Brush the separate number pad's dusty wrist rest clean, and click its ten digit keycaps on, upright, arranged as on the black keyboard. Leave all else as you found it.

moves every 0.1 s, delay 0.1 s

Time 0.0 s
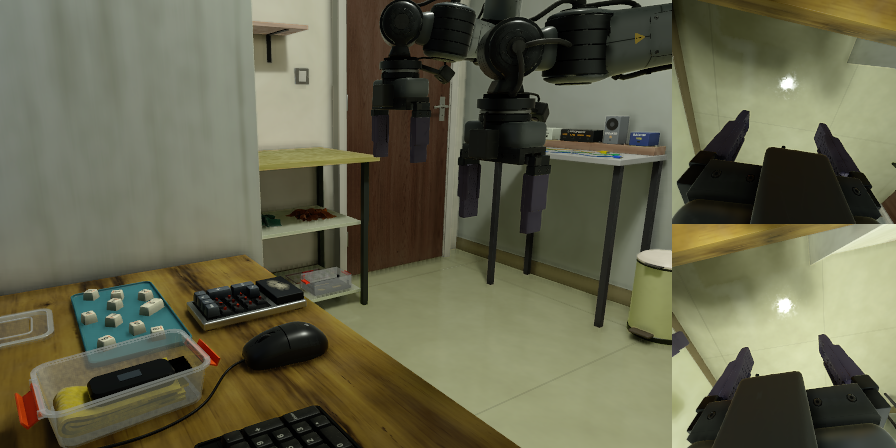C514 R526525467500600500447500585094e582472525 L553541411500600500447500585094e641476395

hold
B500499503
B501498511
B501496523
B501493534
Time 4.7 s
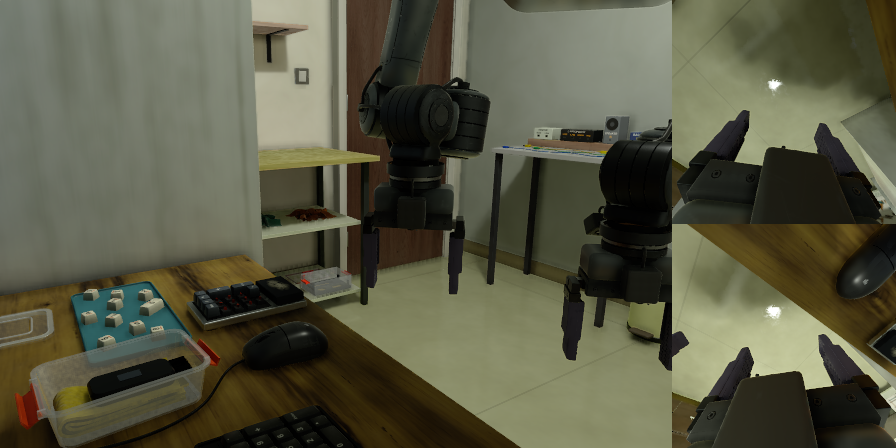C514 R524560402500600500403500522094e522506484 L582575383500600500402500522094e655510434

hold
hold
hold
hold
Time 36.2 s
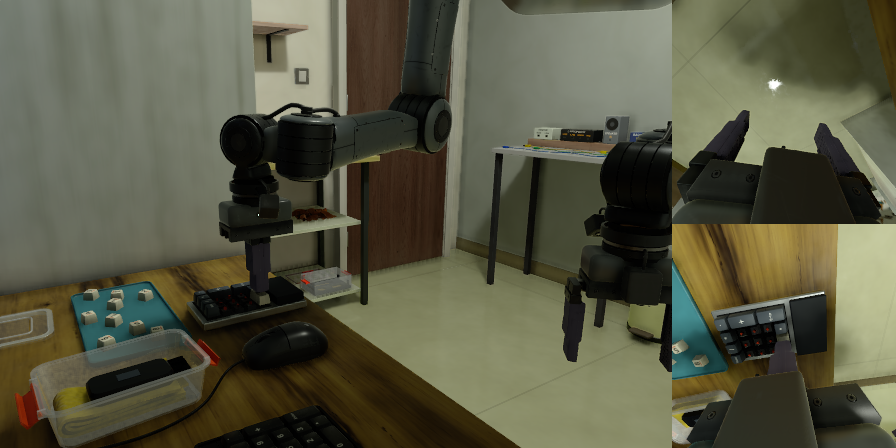C514 R470568423500600500585500553000e534510471 L582576383500600500402500522094e656510434

R502508500
R502508500
R503511501
R504513501
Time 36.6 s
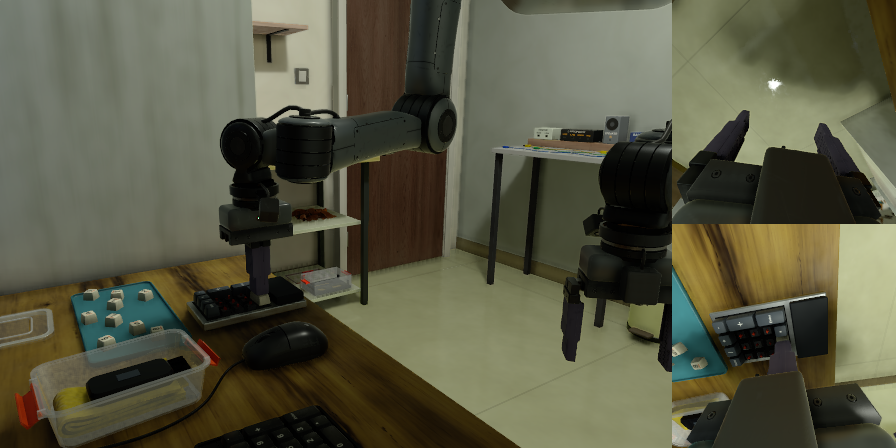C514 R470570423500600500585500553000e537510468 L582576383500600500402500522094e656510434

hold
hold
R504513501
hold
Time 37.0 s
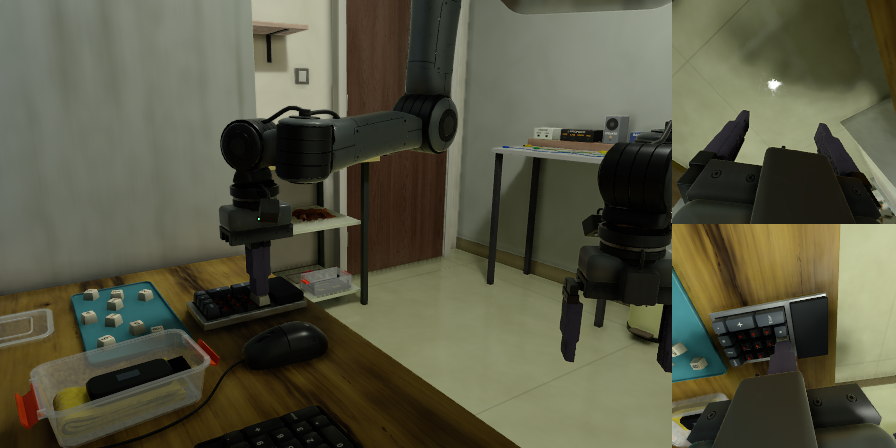C514 R470570423500600500585500553000e537510468 L581576383500600500402500522094e656510434

R504512501
R504506501
R502499501500498500524
R496493503500493500500
R484489504500488500500
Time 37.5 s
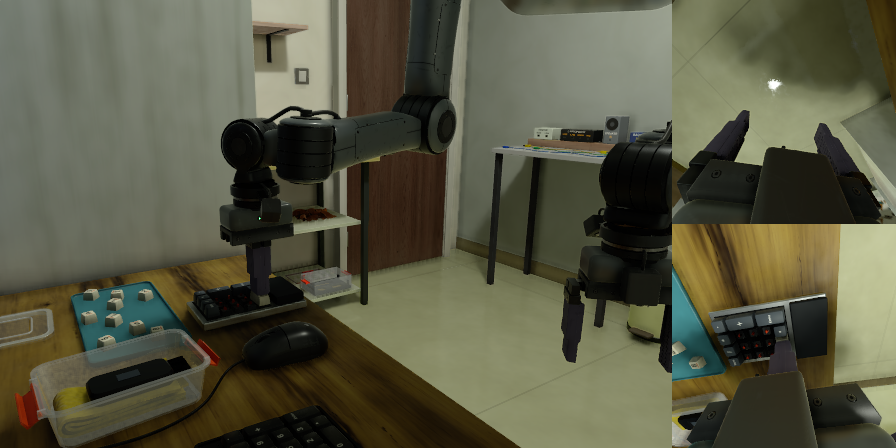C514 R470569424500600500583500556000e536510469 L582576383500600500402500522094e656510434

R467493506500486500500
R457498508499487500500
R454501509500487500500
R453502510500486500500
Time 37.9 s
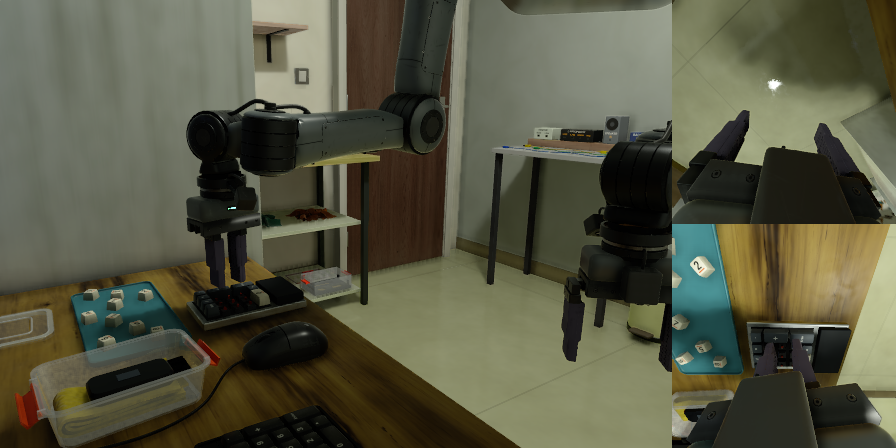C514 R455567427500600500570500571024e530510466 L582575383500600500402500522094e656510434

R451501511500486500500
R451501510500487500500
R453501510500487501500
R457501509500488501500
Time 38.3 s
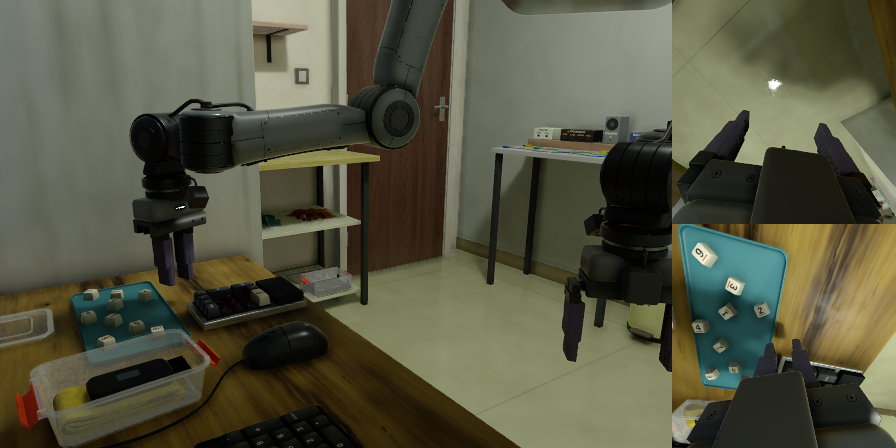C514 R434568431501600500554500584024e518507455 L582575383500600500402500522094e656510434

R467501507500491501500
R478500505500494501500
R490500503
hold
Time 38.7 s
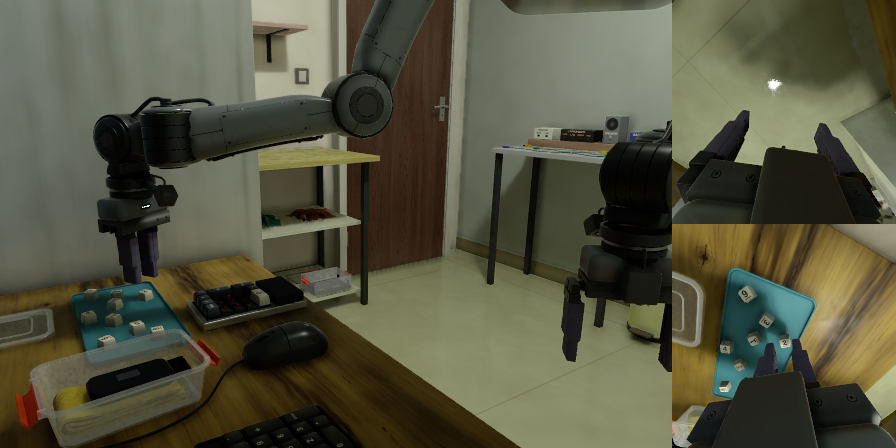C514 R421568434500600500543500590024e507502451 L582576383500600500402500522094e656510434

hold
hold
R501508500
R501515500
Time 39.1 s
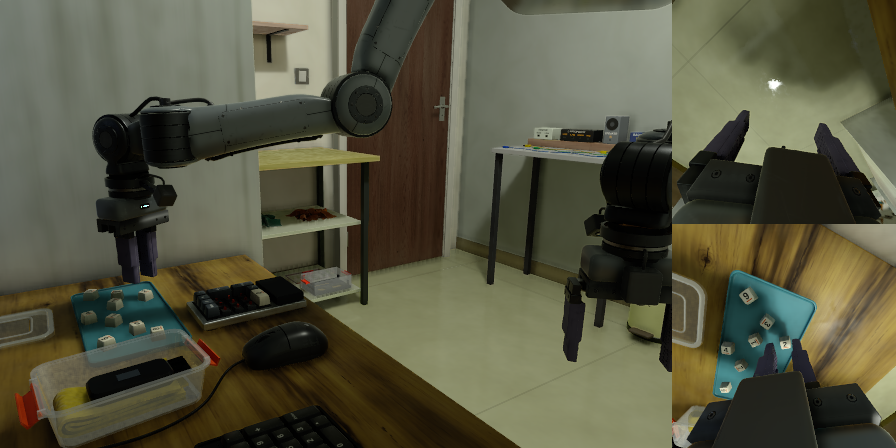C514 R421568434500600500543500590024e506502451 L582576383500600500402500522094e656510434

R501516500
R500513500501500500489
R500508500
R499504500
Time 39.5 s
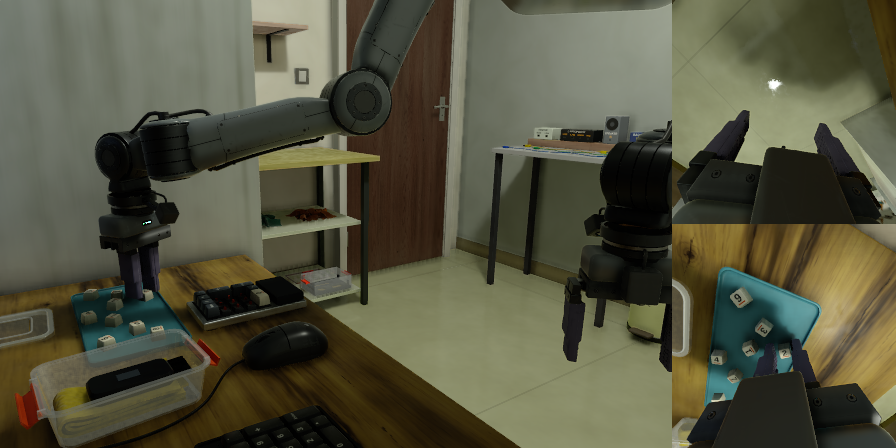C514 R421575434500600501543499590024e506502448 L582576383500600500402500522094e656510434

R500502500
hold
hold
hold
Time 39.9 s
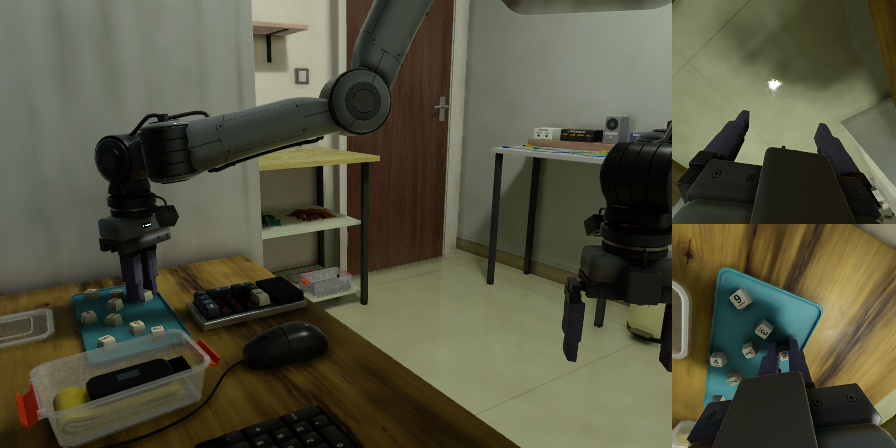C514 R421575434500600501543499590017e506501448 L582576383500600500402500522094e656510434

R500500500500500500495
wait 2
R500492500499499500500
R501484500499497500500
R505481499500492500500
R511482497500486500500
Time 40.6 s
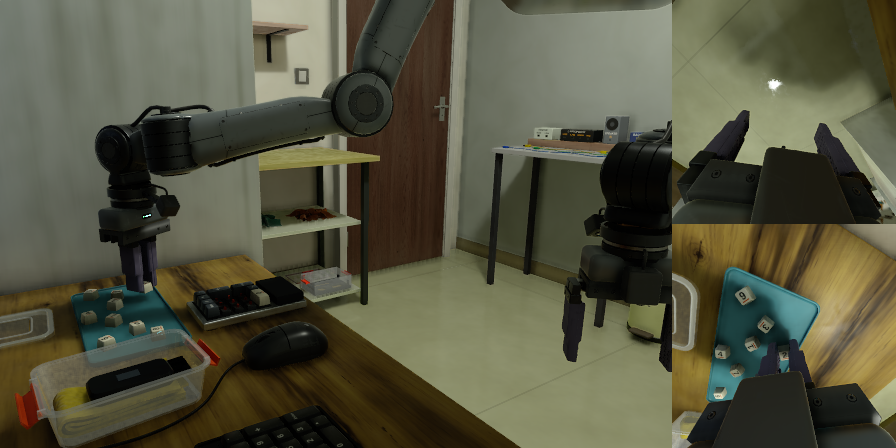C514 R422571434500600500540500592017e507502449 L582576383500600500402500522094e656510434

R519489495500484500500
R525496493500483500500
R528500492500483499500
R528501492500483499500
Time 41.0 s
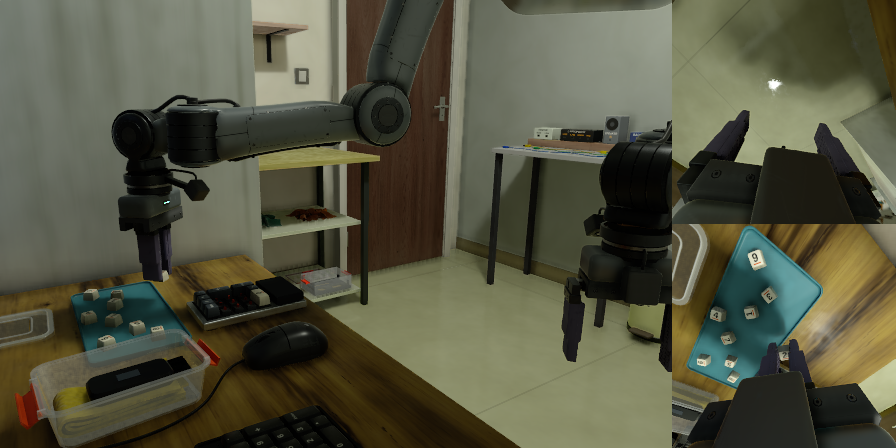C514 R431566431500600500516500599017e514506455 L582576383500600500402500522094e656510434

R527501492500483500500
R527501493500483500500
R527500493500483500500
R526500492500483500500
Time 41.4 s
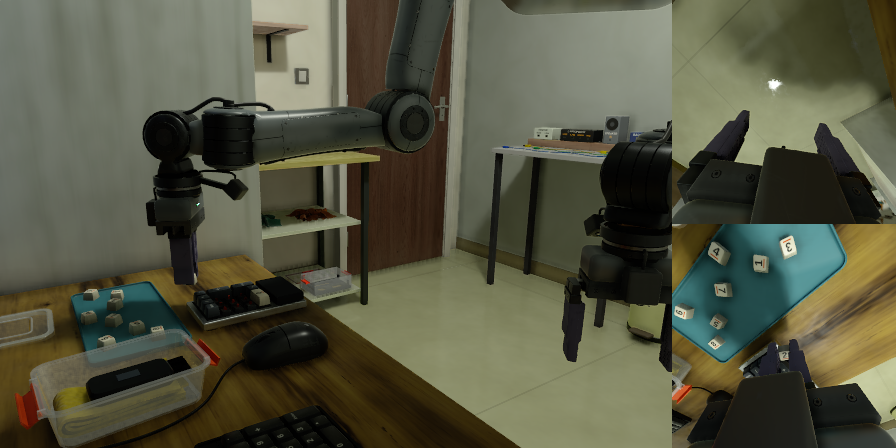C514 R443567428500600500490500600017e524509459 L582576383500600500402500522094e656510434

R526501492500483500500
R527501492500483499500
R527500492500483499500
R526500493500484500500
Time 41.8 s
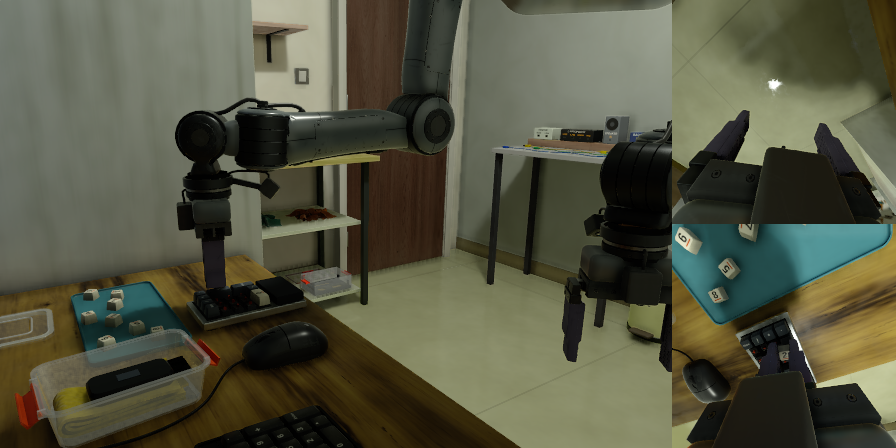C514 R455567425500600500465500594017e533510464 L582576383500600500402500522094e656510434

R522500494500487500500
R516501495500490500500
R509502497500494500500
R503503499
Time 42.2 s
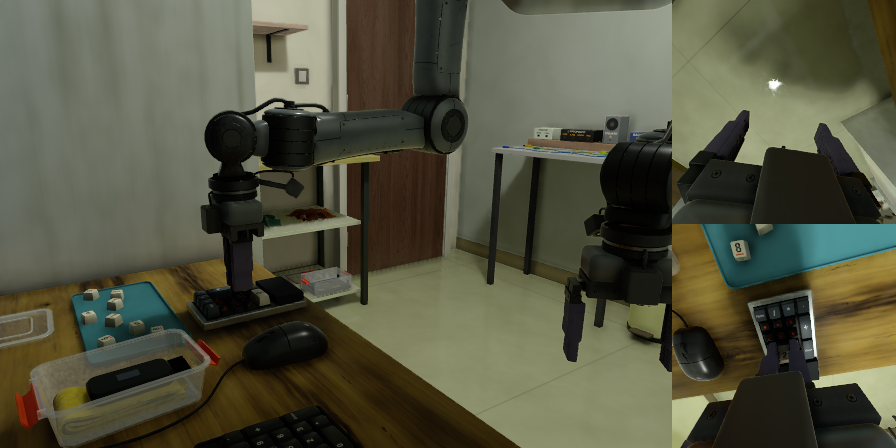C514 R463567422500600500448499585017e540510467 L582576383500600500402500522094e656510434

R501503500499499500500
R500502500
hold
R500501500
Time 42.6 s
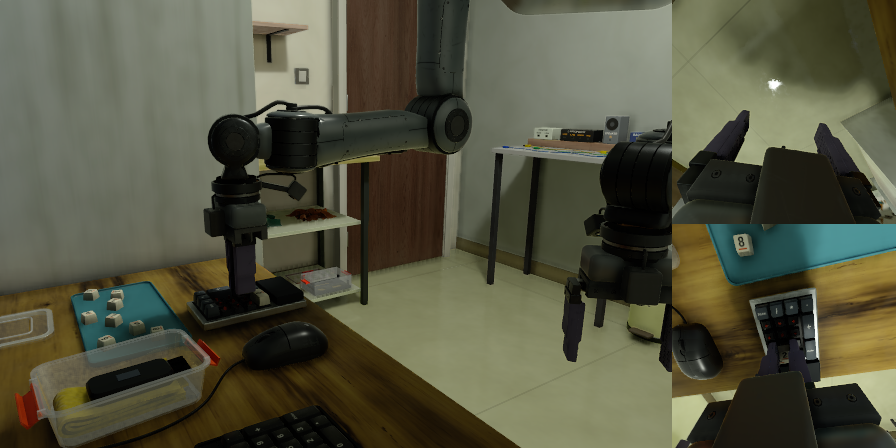C514 R464568422500600500447500585017e542510467 L582576383500600500402500522094e656510434

hold
hold
R500502500
R500504499501500499500
R500505499
